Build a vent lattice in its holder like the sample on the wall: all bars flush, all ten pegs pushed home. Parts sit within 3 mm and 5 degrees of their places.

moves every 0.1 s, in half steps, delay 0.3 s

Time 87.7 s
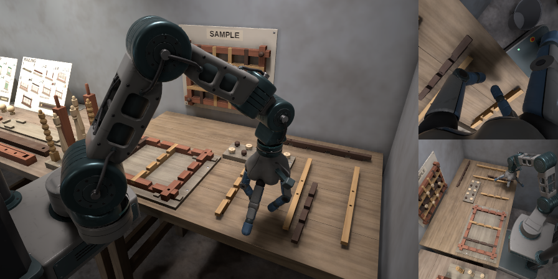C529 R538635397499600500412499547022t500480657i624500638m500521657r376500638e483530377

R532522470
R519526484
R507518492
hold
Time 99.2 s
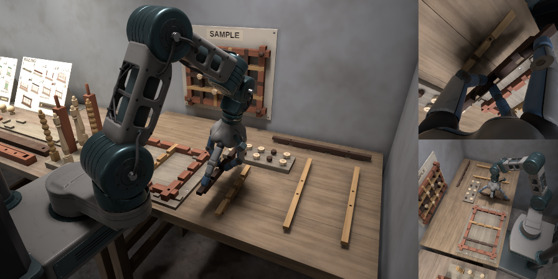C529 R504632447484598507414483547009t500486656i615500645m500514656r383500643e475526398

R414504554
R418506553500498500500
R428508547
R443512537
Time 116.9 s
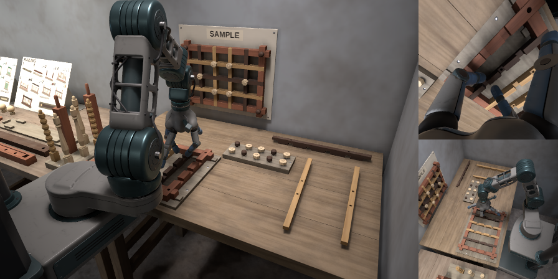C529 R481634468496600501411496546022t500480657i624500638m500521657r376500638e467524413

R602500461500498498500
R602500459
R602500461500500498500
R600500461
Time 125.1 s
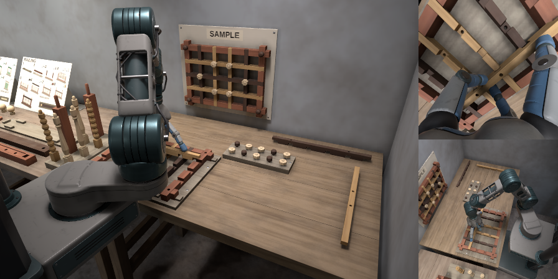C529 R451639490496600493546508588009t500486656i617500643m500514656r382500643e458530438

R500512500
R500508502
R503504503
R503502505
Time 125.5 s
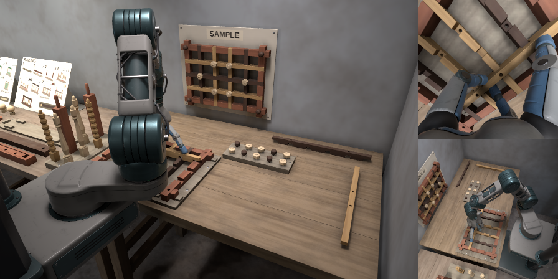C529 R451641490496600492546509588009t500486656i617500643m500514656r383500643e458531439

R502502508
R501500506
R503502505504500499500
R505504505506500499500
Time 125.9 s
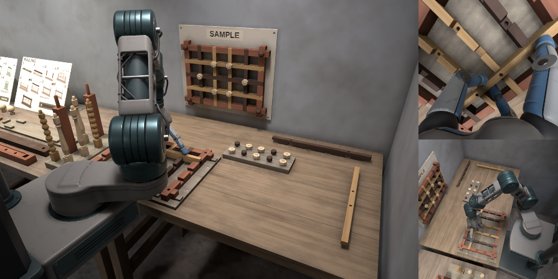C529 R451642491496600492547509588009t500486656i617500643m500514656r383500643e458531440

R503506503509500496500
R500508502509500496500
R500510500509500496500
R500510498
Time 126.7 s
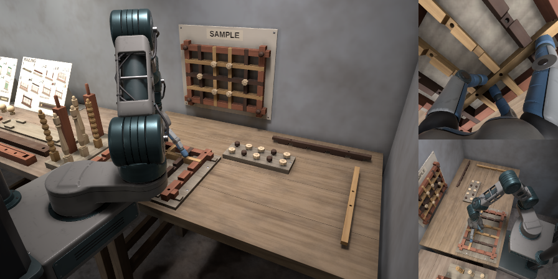C529 R451645491499600500547500588009t500486656i617500644m500513656r382500643e456531438

R500500500t500521487i495500504m500468475r505500504
Rt500507496i498500501m500488493r502500501
Rt500499500i499500500m500501500r500500499
Rt500497500i499500500m500503500r501500500
R500500500i500500501r500500501
Ri499500501r501500501
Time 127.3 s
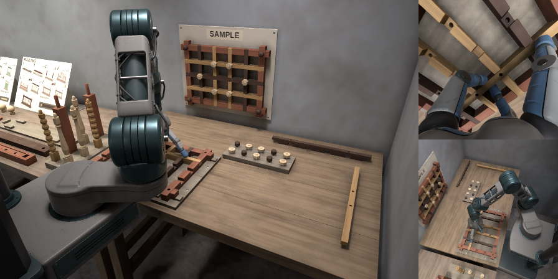C529 R451645491500600500547500588011t500484656i617500643m500515657r382500642e456531438

Ri500500501
Ri500500499
Ri499500500r501500501
Ri501500499
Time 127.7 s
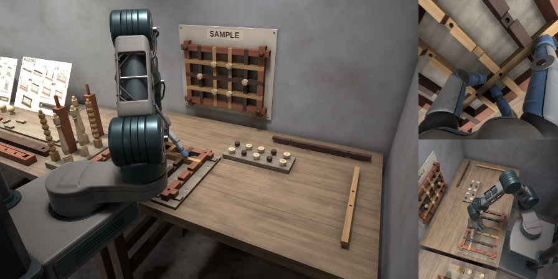C529 R451645491499600500547500588016t500482656i618500643m500517656r382500642e456531438

Ri499500500
R500500500
R500492500i499500501r502500501
R502482500t500499500
R511468502500500500500r501500501
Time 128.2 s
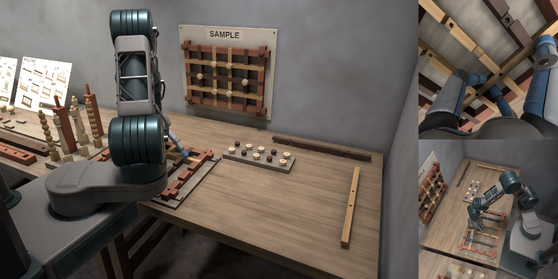C529 R451645491500600500547500588016t500482656i617500643m500517656r382500642e456531438

R524460505i502500499m500502500r497500498
R552464513502500498500t500499501i504500497m500503501
R580472517503500495500t500498501i505500496m500503501r495500497e526502490
R599482521503500495500i505500496m500503501r496500497e533510493
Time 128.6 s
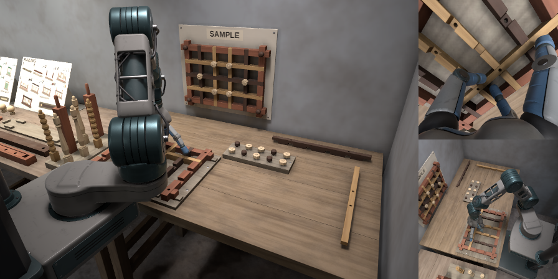C529 R453639491500600500547500588017t500481656i617500643m500517656r383500643e458528435

R606490524503500495500r496500497
R608496523503500495500
R608500523505500495500i501500499
R608500523505500495500r499500499
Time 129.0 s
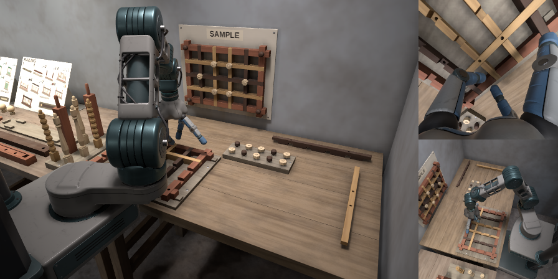C529 R473634495502600503547496588022t500480657i623500639m500520657r377500640e464530434

R608500523505500495500
R608500523505500493500
R608500523505502493500
R606500524505502495500
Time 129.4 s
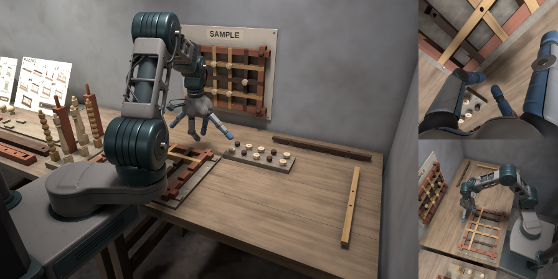C529 R496634500505600505546493588022t500479657i624500638m500521658r376500638e473533437

R608500523505500495500
R608500525505500493500
R608500523505500493500
R606500526505500493500e544546523
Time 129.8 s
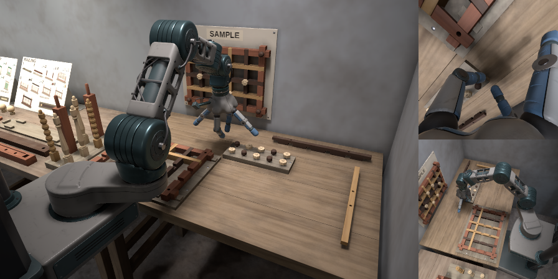C529 R519634505509599508546489588022t500479657i624500638m500521658r376500638e483539442

R606500524505500495500
R604504524505500495500
R600508525505500493500
R587512522505500493500
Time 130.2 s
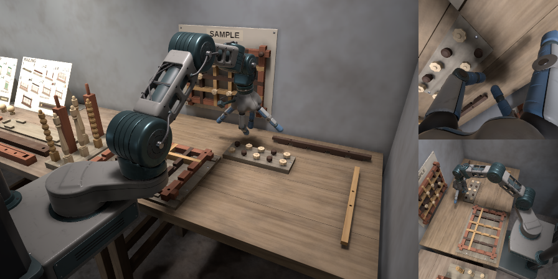C529 R543634510512599511545485588022t500479657i624500638m500521658r376500638e493549448

R571516517505502495500
R548522512
R526526508
R511518506
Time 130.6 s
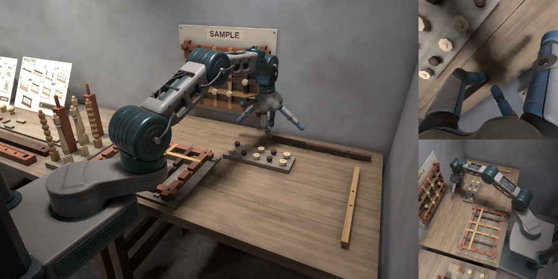C529 R561636514515598513545481587022t500479657i624500638m500521658r376500638e502561454

hold
hold
hold
R500512498
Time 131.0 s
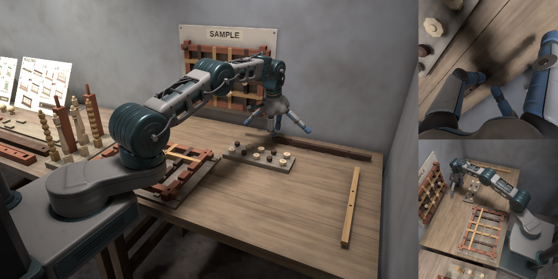C529 R565640515516598514545480587022t500479657i624500638m500521658r376500638e503566456

R500524498500502498500
R502530498
R500526500
R500520500
R498516502
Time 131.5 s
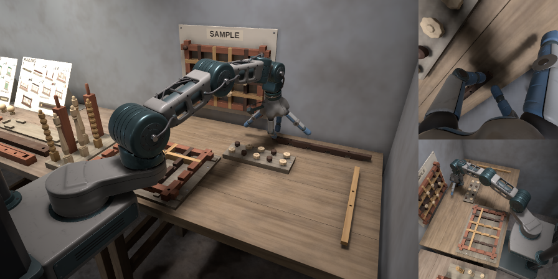C529 R565643515517598514546480587022t500479657i624500638m500521658r376500638e503567457

hold
hold
hold
Rt500504500m500495500
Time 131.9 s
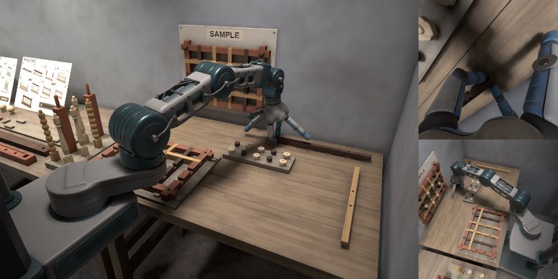C529 R565648515517598514546480587022t500479657i624500638m500521658r376500638e504569457

hold
Rt500504500m500495500
Rt500502499m500496498
Rt500509495i496500504m500485492r502500502
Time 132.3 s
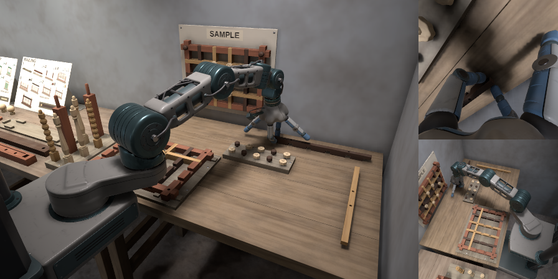C529 R565648515517598514546480587017t500482657i624500638m500518658r376500638e504569457

Rt500516491i493500506m500475484r506500505
Rt500518489m500472482r507500506
R500500500t500520488i493500505m500471480r507500506
Rt500521487i493500505m500470479r507500505
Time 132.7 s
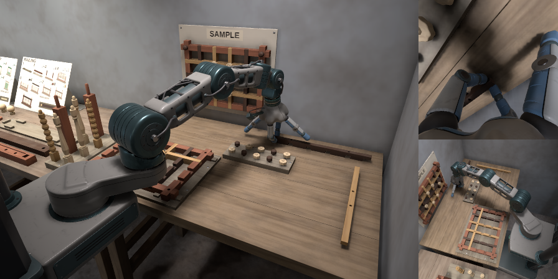C529 R565648515517598514546480587011t500484656i621500641m500514656r378500640e504569457

Rt500522487i493500505m500468477r507500505
Ri493500505r507500505
R490498500500500502500t500522486i493500505r507500505
R474498502498500502500i493500504r507500505
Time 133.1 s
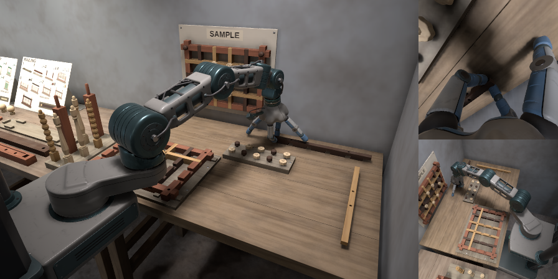C529 R565648515517598514546480587010t500485656i613500647m500514656r387500647e504569457

R456498506497500505500i493500504r506500504e485482499
R443498509495500507500i493500504r503500502e482482502
R436500506493500508500i493500504r501500500e479480505
R430500507493500508500e477480507
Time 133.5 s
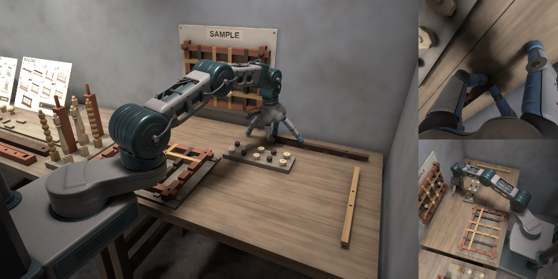C529 R560647516515598513546481587009t500485655i605500652m500514656r392500651e502566457

R428500508494500510500
R428500510494500510500r506500504
R430500509494500511500
R428502510494498511500
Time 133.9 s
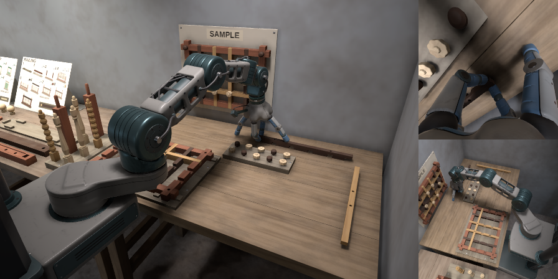C529 R546647517511599508547488587009t500485655i599500656m500514656r391500650e496561458

R432502509494500511500r505500503
R438502508494500511500r503500502
R446502506496500511500
R456502506498500511500
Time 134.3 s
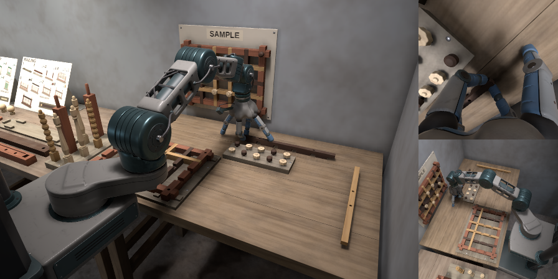C529 R531647519507600503547494588009t500485656i598500656m500513656r390500650e490557460

R468502503500500510500
hold
Rr503500502
hold
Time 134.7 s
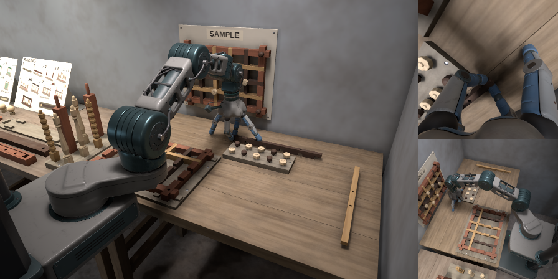C529 R521647520504600499547499588009t500485656i598500656m500514656r389500649e486556462

hold
R500504502
Rt500517490m500475484r503500502
R500504500t500506497m500491495r501500501
Rt500499500m500501500r501500500
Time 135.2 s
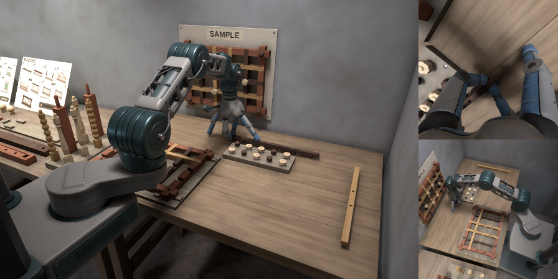C529 R521647520503600499547499588009t500485656i598500656m500514656r388500648e486556462

Rt500497500m500503500
hold
Rr501500501
hold
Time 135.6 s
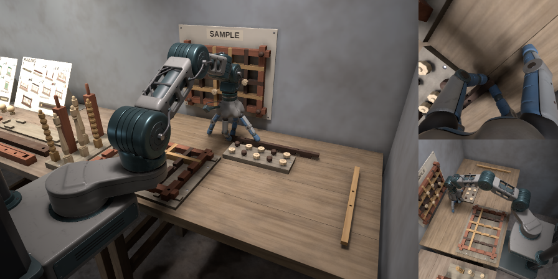C529 R521648520502600499547499588014t500483656i598500656m500516656r386500647e487556462

hold
R504494499r502500502
R504484499
R511472495
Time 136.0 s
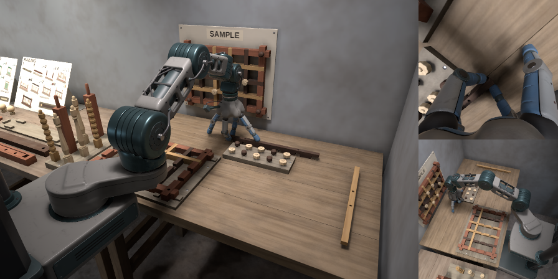C529 R520647520502600500547499588016t500482656i598500656m500517656r386500647e487556462

R522464489500500502500i506500497m500501500r498500499
R544468478t500499501i515500491m500503501r494500495
R564476467t500498501i515500491r491500492
R581486457i514500490m500503501r491500492e540516477
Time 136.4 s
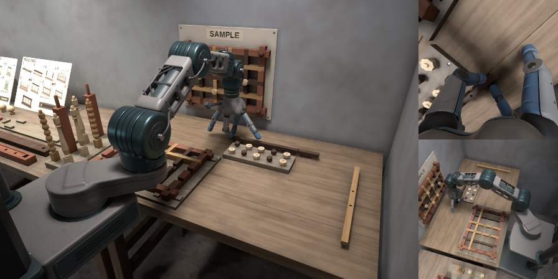C529 R523642519501600500547500588016t500482656i599500656m500517656r388500648e488554460

R588494456t500498501i513500490r495500495
R588500456i511500491r496500496
R581500459500498500500
R570500464
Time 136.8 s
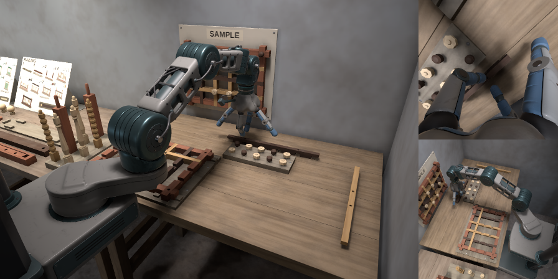C529 R539639511500600500547500588021t500480657i616500645m500520657r379500640e496556455

R559502469
R542508478i501500499
R528510486
R513506493
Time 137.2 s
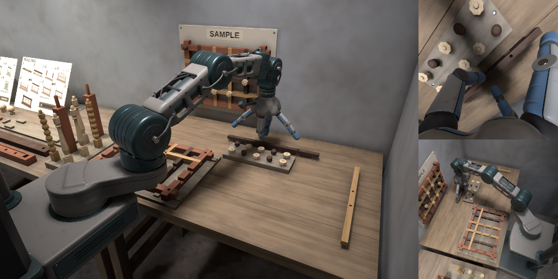C529 R554639503500600500546500589022t500479657i623500639m500520657r377500638e503562453

hold
R500500500
hold
hold
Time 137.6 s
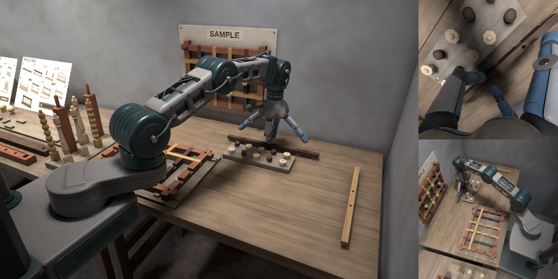C529 R558640501500600500546500589022t500479657i624500638m500520657r377500638e505564453

hold
R500512500
R500524500
R500530500
R500526500
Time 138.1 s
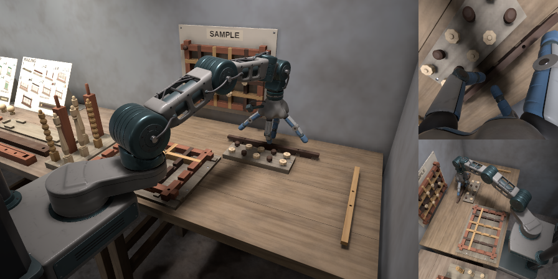C529 R558640501500600500546500589022t500479657i624500638m500520657r377500638e505564453

R500520500
R500514500
R500508500
hold
